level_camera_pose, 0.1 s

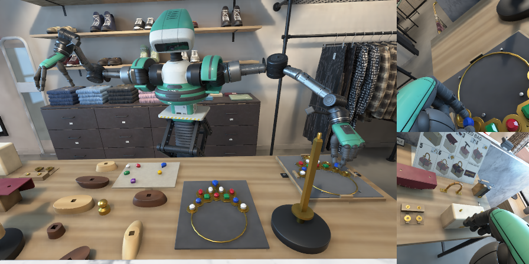R -614 110 844, 0 100 0, -61 0 -79, 96, tips 15 -12 123, 21 106 124, 4 106 125, -13 107 122, -28 104 102. L 480 373 586, -2 100 -1, -5 1 100, 4, tips 16 -34 124, 16 -60 126, 6 -45 65, -10 -42 58, -22 -41 52. Base. Camera 421, -1 38 93, 100 3 0
R347527461500600500439500421096t500500500i500500500m500500500r500500500l500500500 L620593397498600499495501600004t500500500i500500500m500500500r500500500l500500500 B500500500

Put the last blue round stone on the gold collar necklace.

L620595397498600499495501600000t501492498i501508498r500501500
